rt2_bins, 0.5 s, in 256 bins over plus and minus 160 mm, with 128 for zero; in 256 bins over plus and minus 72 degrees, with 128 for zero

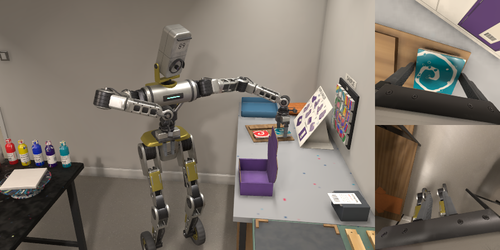R 349 -133 177, 0 0 -100, 0 -100 0, 26. L 181 710 35, 0 0 -100, 95 -33 0, 110. Base. Camera 1727 -652 961, -84 38 -40, 42 91 -3

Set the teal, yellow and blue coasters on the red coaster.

0 128 128 128 128 128 128 195 128 128 127 128 128 128 70 128 128 128
